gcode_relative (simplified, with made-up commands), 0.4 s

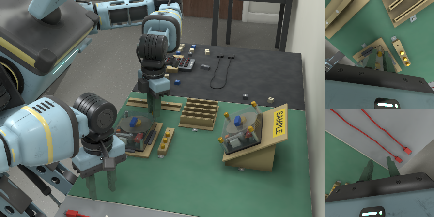R 390 -317 72, 0 0 -100, -65 -76 0, 39. L 415 65 63, 0 0 -100, 69 -72 0, 19. Base. Camera 715 -1060 765, -20 83 -51, 97 23 0

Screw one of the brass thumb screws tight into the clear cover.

T2 G91 G1 X0.1 Y0.0 Z0.2 A-0.1 B-0.1 C8.7 S0.5
